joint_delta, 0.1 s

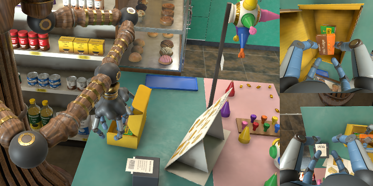R joints 28 78 -86 116 81 -98 27, 554 -4 219, 0 0 -100, 50 87 0, 59, tips 0 -40 179, 39 0 179, 0 39 179, -39 0 179. L joints 54 85 -117 138 50 -93 147, 504 267 106, 27 29 -92, -49 -78 -39, 66, tips 0 48 178, 47 -3 178, 0 -38 175, -38 0 175. Torso joints 340. Base. Camera 1034 -962 1140, -29 78 -56, 93 37 3

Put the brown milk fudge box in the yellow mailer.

R500500500500500500500501t500501500i500500500m500500500r499500500 L494492493446526536459485t500493498i491508497m500501500r499500500 B500500500
